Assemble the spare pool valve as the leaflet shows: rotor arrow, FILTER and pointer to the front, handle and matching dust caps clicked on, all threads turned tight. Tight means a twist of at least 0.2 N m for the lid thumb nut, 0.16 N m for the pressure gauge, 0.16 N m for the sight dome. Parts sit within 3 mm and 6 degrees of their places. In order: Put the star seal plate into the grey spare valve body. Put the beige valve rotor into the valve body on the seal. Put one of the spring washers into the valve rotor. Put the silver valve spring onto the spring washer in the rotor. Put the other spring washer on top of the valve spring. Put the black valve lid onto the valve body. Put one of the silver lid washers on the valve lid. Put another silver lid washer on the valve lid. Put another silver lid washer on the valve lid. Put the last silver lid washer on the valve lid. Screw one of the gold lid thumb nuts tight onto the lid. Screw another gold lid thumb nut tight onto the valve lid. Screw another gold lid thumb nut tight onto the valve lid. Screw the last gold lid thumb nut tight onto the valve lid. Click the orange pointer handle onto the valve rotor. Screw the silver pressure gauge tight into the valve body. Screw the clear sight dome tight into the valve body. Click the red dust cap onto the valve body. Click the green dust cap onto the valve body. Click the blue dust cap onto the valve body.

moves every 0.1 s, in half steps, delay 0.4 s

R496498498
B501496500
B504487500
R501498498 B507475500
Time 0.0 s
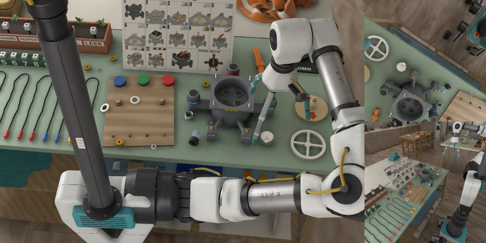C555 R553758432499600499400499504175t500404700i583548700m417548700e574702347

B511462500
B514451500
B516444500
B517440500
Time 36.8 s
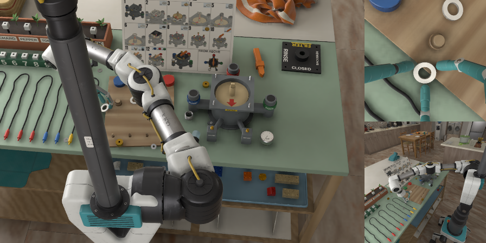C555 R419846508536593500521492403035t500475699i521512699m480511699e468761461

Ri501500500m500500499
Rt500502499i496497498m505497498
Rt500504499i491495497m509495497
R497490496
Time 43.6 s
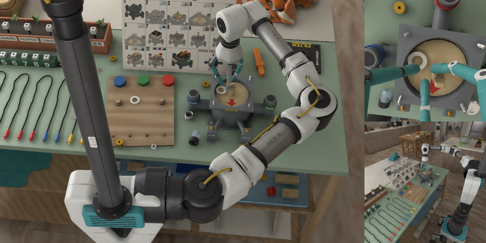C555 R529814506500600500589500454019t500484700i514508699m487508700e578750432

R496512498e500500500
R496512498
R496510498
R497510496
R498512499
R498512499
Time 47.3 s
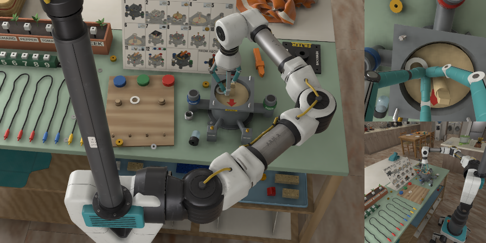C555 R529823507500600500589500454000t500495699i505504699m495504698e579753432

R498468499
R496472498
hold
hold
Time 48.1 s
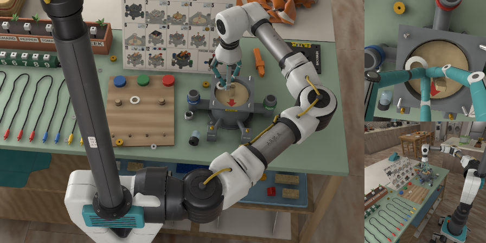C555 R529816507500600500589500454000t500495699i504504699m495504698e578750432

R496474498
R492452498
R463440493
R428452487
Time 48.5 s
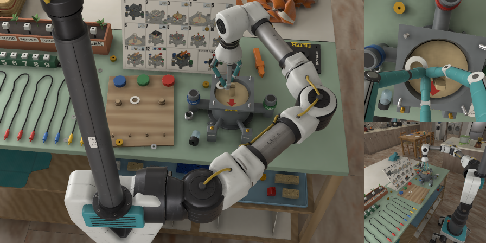C555 R529816506500600500589500454000t500495699i504504699m495504698e578750432

R387486481
R360520476
R346550474e442516561
R344566473e437520561
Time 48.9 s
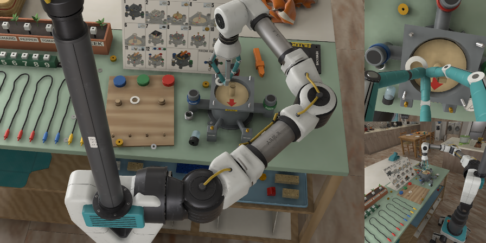C555 R525808506500600500589501454000t500495699i504504699m495504698e577747434

R349578473
R357584475
R371588477
R389586482
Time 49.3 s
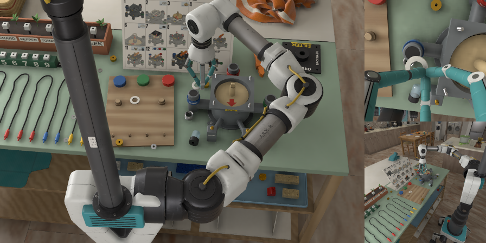C555 R502814502500600500589500454000t500495699i504504699m495504698e567749444

R414582485
R437576487
R462566491
R480552495
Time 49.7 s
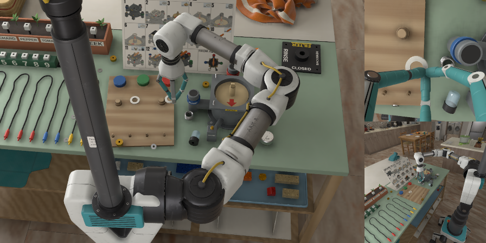C555 R480828499501600500589499454000t500495699i504504699m495504698e555755453

R490532497
R496514498
hold
hold
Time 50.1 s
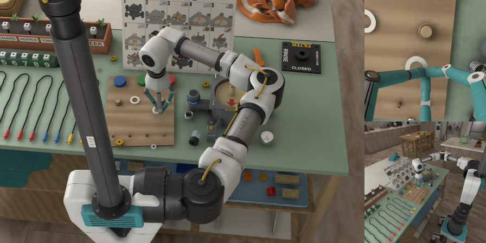C555 R472840497500600500589500454000t500495699i504504699m495504698e550761456

hold
hold
hold
R498502499
R498508499
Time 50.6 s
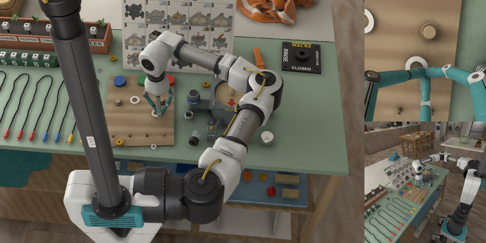C555 R471842497500600500589500454000t500495699i504504699m495504698e550762456

R499512497
R499514497
R499512497
R498512499
hold
R498498499t500510496i488492494m512492495
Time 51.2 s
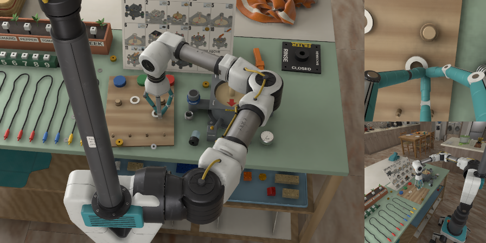C555 R471844497500600500589500454000t500495699i504504699m495504698e550763456

hold
hold
hold
hold
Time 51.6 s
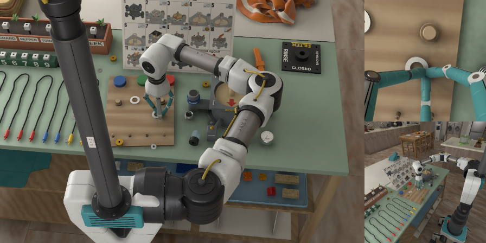C555 R471845497500600500589500454000t500496699i504504699m495504699e550763456

hold
R497496496t500509497i489492495m511492495
Rt500502498i496496497m504496497
R497494496t500493500i505501500m496501500
R498494499t500489501i509504501m491504501
R498492499
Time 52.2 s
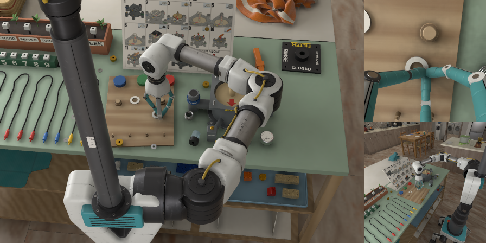C555 R471845497500600500589500454000t500496699i504504699m495504699e550763456

R498490499
R493480501
R489472504498500499500
R480476510
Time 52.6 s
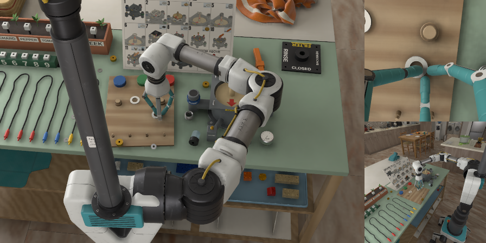C555 R471844497500600500589500454017t500485700i513507700m487507699e550763456

R476486513499500497500
R480494510
hold
R496498500
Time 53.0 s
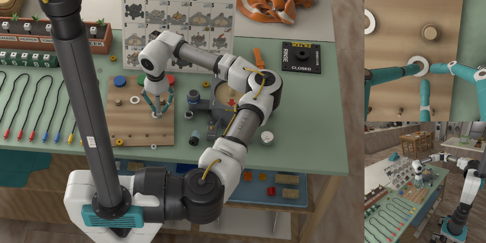C555 R470841498500600500589500454018t500484700i513508700m486508699e548761457

hold
hold
hold
Rt500498500i502501500m498501500
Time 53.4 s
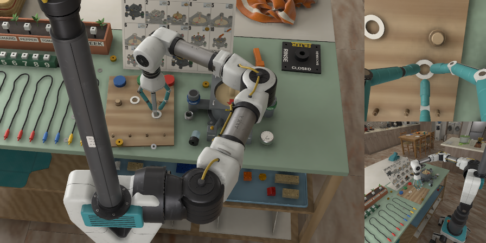C555 R468841500501600500589499454018t500484700i513508700m486508699e546761458

R497502496t500492500i507504500m493504500
R497506496t500488500i511506500m489506500
R497510496
R497512496i505503500
R497512496m499501500
R497510496
R499510497
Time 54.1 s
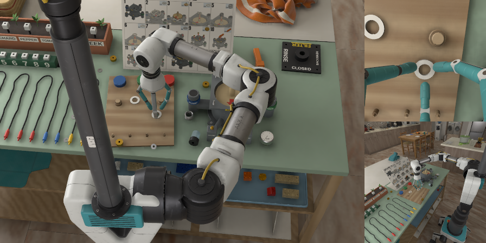C555 R468842499501600500589499454041t500473700i523513700m477513699e546762458

R498510499
R498510499
R498510499
hold
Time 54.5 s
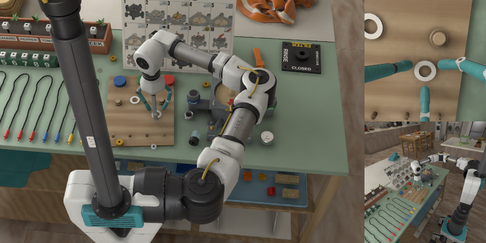C555 R468844499501600500589499454044t500472700i525514700m475514700e545763458

R499498497
hold
hold
hold
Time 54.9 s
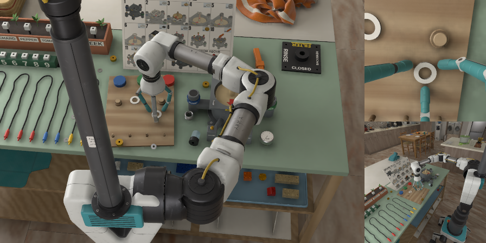C555 R468845499501600500589499454044t500472700i525514700m475514699e545764458

hold
hold
Rt500501500i499499500m501500500
Rt500505500i495497500m504498500
hold
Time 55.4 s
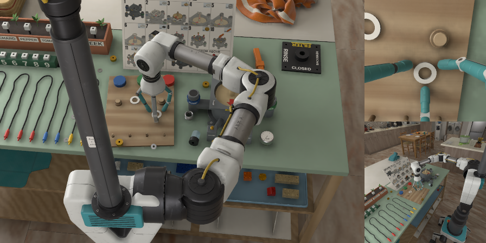C555 R468845499501600500589499454044t500472700i525514700m476514699e545764458

Rt500506500i495497500m504497500
Rt500506500i495497500m504498500
Rt500506500i495498500m504498500
Rt500502500i495497500m504498500
Rt500504499i496498499m504498499
Rt500508497i491495496m509495497
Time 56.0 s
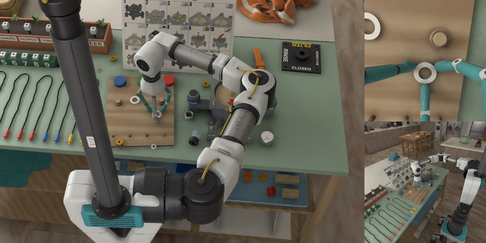C555 R468845499501600500589499454031t500478700i518510700m481511699e545764458

R498484499
R499462497t500508498i491495497m509495497
R512432499t500506498i491495497m509495497
R531408500t500507498i489494497m510494497
R561396503500502500500t500506498i491495497m508495497
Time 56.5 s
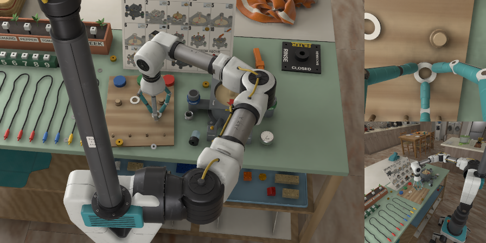C555 R468845499501600500589499454022t500483698i515508699m484509699e545763458

R589392503
R614398504
R627404504500502500500
R635412506
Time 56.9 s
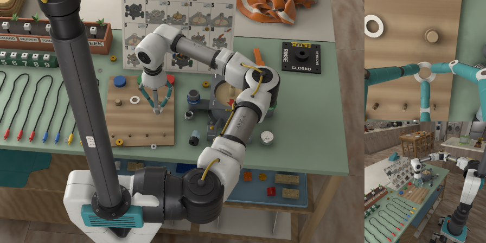C555 R474830500501600500589499454022t500483698i515508699m484509699e549757456

R641418506500504500500
R643428507
R643436507
R635446506498502499500e557482439
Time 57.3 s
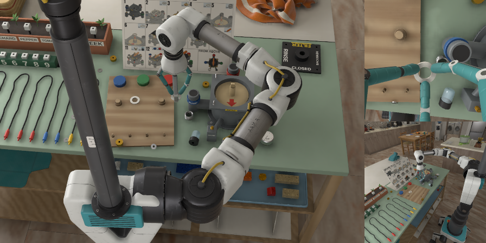C555 R495815501500600500588500453022t500483698i515508699m484509699e563751448

R624458505e546484447
R609474504
R592490503501502498500
R566508501
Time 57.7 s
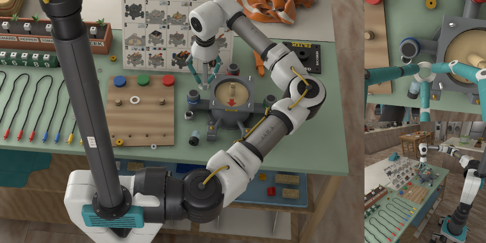C555 R516806502500600500587500451022t500483698i515508699m484509699e574747437

R540520500
R518522500
hold
hold
